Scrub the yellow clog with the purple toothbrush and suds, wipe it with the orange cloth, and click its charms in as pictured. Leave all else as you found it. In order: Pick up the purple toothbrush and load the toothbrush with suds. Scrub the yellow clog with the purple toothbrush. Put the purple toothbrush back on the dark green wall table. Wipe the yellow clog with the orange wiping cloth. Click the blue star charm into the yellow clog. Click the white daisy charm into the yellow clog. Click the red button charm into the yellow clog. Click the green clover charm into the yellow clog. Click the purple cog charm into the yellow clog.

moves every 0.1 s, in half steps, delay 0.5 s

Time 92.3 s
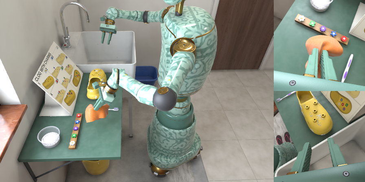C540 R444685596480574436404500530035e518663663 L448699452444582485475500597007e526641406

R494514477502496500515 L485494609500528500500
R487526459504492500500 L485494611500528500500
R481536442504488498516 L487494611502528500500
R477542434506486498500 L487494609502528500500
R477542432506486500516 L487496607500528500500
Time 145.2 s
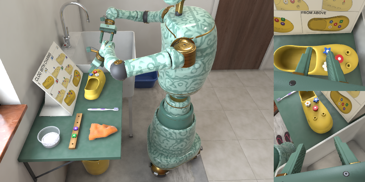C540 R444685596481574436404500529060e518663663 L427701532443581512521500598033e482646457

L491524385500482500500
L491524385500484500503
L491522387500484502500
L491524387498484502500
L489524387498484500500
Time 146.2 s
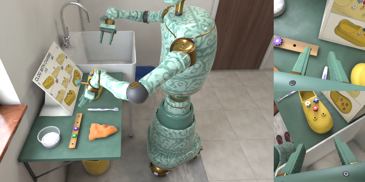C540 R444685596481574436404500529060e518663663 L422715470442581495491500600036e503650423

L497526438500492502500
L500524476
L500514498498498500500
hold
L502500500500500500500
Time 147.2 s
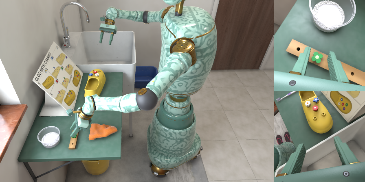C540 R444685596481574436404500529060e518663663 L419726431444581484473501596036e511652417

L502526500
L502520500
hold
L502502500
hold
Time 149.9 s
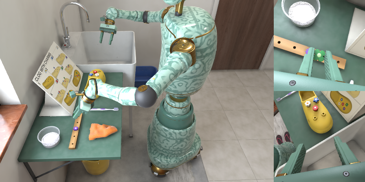C540 R444685596481574436404500529060e518663663 L421713452443581491485500599022e509647417

L511484609500516500500
L513484609502514500500
L513484611502514498500
L513484609500514498500
L513484609500514500500
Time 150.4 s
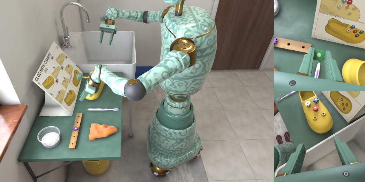C540 R444685596481574436404500529060e518663663 L424709482442581498498501600022e498647427

L511484609500514502500
L513484609500516500500
L513484609502514500500
L511482609502514500500
L511486607500514500500
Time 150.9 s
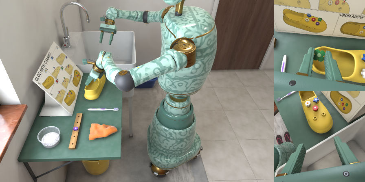C540 R444685596481575436404500529060e518663663 L427705512443582506511500599022e487647444

L512506597500516500500
L512526581502514500500
L506538547502510502500
L503540514500506502500
L500526500
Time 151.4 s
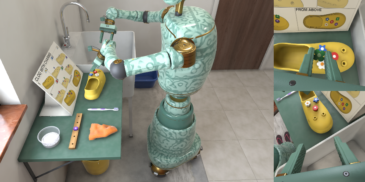C540 R444685596481575436404500529060e518663663 L430701542444582514524500597022e480647465

hold
L502500498
hold
L500500498
L494502500
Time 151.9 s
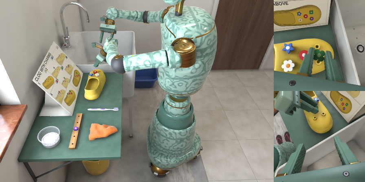C540 R444685596481574436404500529060e518663663 L431708559446582519534501594022e480652479

L486506503
L475512506
L469516506
L478522504
L492526501
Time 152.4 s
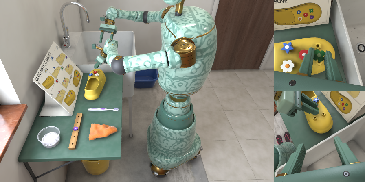C540 R444685596481574436404500529060e518663663 L431709559446582519534501594022e480652479

L498524500
L500518500
L502516498
L502520498
L502522498
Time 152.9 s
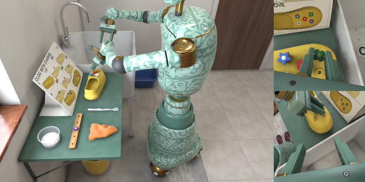C540 R444685596481574436404500529060e518663663 L425713560446582519534501594022e481655483

L502522498
L502524498
hold
hold
L500516496
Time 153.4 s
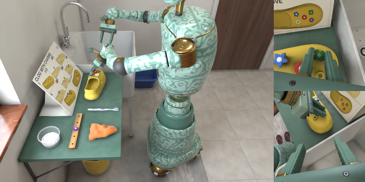C540 R445685596480574436404500529060e518663663 L425716560444581520535501594022e482657483

L502508496
L502500498
L502494498e498486502
L502492500
L502494500500500498500
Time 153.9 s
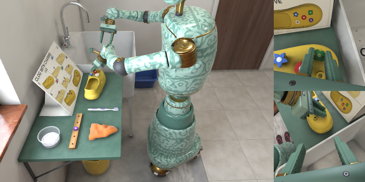C540 R445685596480574436404500529060e518663663 L425716560444580520535501594022e482657483

hold
hold
hold
L500500500
L500502500500500500510
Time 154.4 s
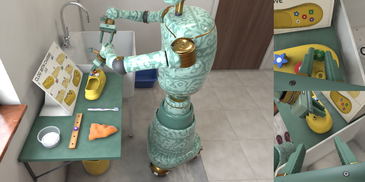C540 R444685596481574436404500529060e518663663 L425716560446582520535500594022e481655483

L502502500500500500507
L502502498
hold
hold
hold
L500486500
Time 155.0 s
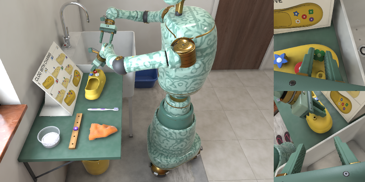C540 R444685596481574436404500529060e518663663 L425716560446582520535500594026e481655483

L500474496
L500462476500496500500
L498458452500494500500
L496470423500490500500
L494486403500488500503
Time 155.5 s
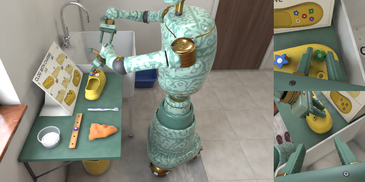C540 R444685596481574436404500529060e518663663 L425715560446582520535500594029e481655483

L494494393500486500500
L495494391498486500500
L493494391498486500500
L493496391500486500500
L495496391500486500500
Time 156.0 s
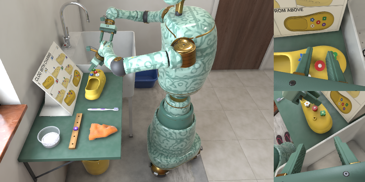C540 R444685596481574436404500529060e518663663 L424708548445582517529500596031e480651474

L495496391500486498503
L495494391500486498500
L494494393500486500500
L492494393498486500500
L494494393498486500500
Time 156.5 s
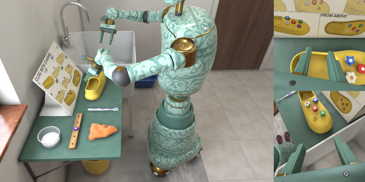C540 R444685596481574436404500529060e518663663 L423706516443582509516500599032e486649447

L494494393500486500500e540486447
L495496391500486500500e540486451
L495496391500486500503
L494494393500486500500
L494496395500486500500
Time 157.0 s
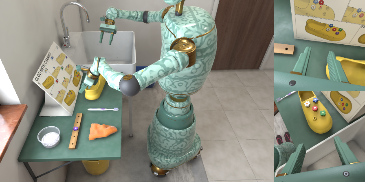C540 R444685596481574436404500529060e518663663 L421705489443582502504500600035e494647433

L494504397498486500500
L497534413500486500500
L499568438500486500500
L499588466498488500500
L499590490500492500500
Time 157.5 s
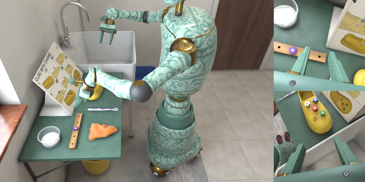C540 R444685596481574436404500529060e518663663 L419704460443582495491500600038e505644420

L500568502500496502500
L502538502500498502500
L502516504
hold
hold
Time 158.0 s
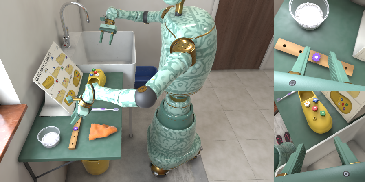C540 R444685596481574436404500529060e518663663 L418721443445582488479500598038e509651418

hold
L500512500
L500524500500500500497
L500528502
L500522502
L502510500
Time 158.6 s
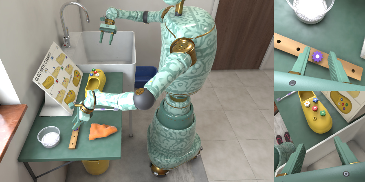C540 R444685596481574436404500529060e518663663 L418726443444582487478500598038e508654419

hold
hold
L500500500500500500465
hold
hold
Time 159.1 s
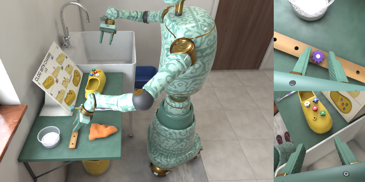C540 R444685596481574436404500529060e518663663 L418732444444582488478500598035e507656421

L502498500
hold
hold
L500486500e498486498
L500468500
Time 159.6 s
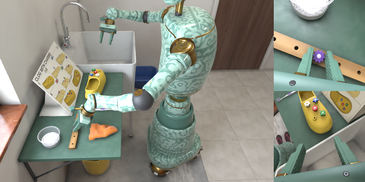C540 R444685596481574436404500529060e518663663 L418732443444582488478500598025e508656421

L502438502500502500500
L503418510500506500500
L509426543500510500500
L516450580500512500500
L520468600498514500500
L521478608500514498500
L521482610500514498500
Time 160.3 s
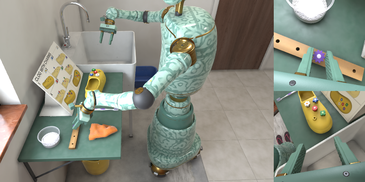C540 R444685596481574436404500529060e518663663 L418725444444582488479500598025e508652419

L521484610500514500500
L523484608500514500500
L523482608500514500500e460494543
L523482608500514500500
L523484608500514500500
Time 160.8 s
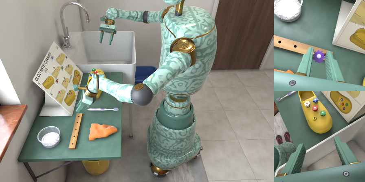C540 R444686596481574436404500529060e518663663 L422712464443582494490500599025e505648420

L523484608502514500500
L523482608502514500500
L523482608500514500500
L523484608500514500500
L523484608500514500500
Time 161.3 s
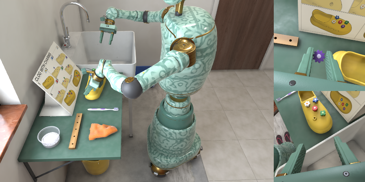C540 R444685596481574436404500529060e518663663 L428708493442582501503501600025e495648431

L523482608500514500500
L523482608502514500500
L524486606502514500500
L522504596500514500500
L518522582500514500500
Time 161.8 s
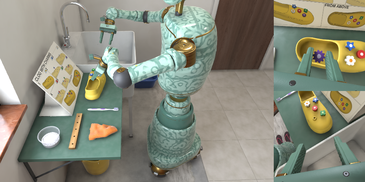C540 R444685596481575436404500529060e518663663 L434704523443582509516500599025e485648449

L510536547502512500500
L505540514
L502526498
hold
hold
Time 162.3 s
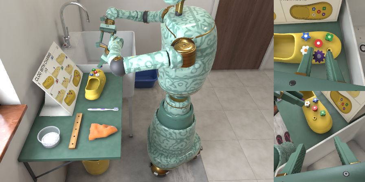C540 R444685596481574436404500529060e518663663 L440702553445582516529501596025e480649475

hold
L494502502
L486506503
L475512508
L469516512
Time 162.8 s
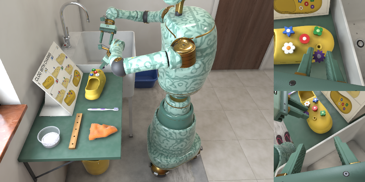C540 R444685596481574436404500529060e518663663 L441708557446582519533500594025e480652476

L477522508
L490526503
L498524500
L500518498
L500516498
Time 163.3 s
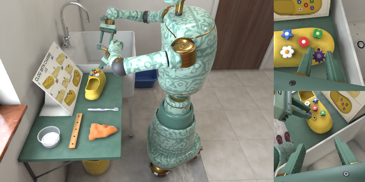C540 R444685596481574436404500529060e518663663 L438710558446582519533500594025e480653478

L500516498
L500520498
L500522498498500498500
hold
hold
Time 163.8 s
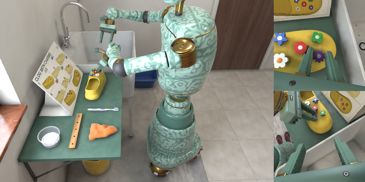C540 R444685596481574436404500529060e518663663 L435716560446582519533500594025e481657480

hold
L500512496
L500506496
L500500498
L500494498
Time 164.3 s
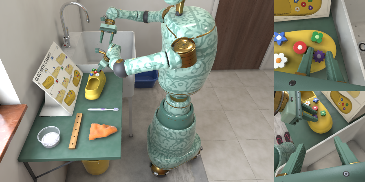C540 R445685596480574436404500529060e518663663 L435716560445581520533500594025e482657480

L500492498
hold
hold
hold
L502500500
L502504498500500500510
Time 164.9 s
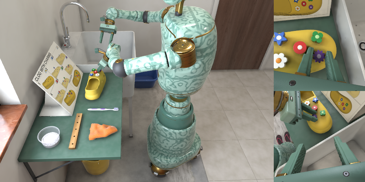C540 R444685596481574436404500529060e518663663 L435716560446582519533500594025e481657480

L502504498500500500507
hold
L500500500
hold
hold
hold
